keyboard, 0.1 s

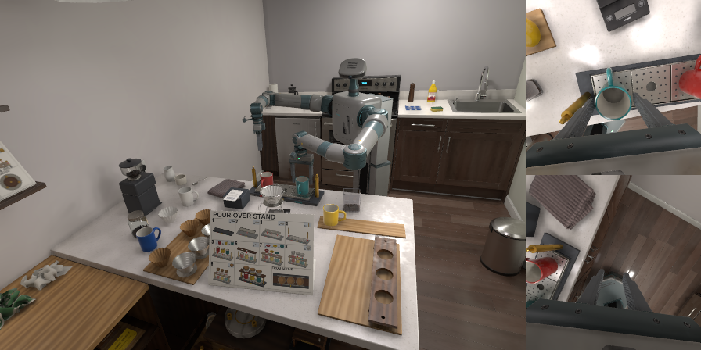R -87 723 1869, 0 100 0, 9 0 100, 44. L 148 816 1514, 1 100 0, -90 1 44, 91. Base. Camera 923, -4 45 89, 100 10 0

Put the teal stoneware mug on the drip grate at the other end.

L> z3
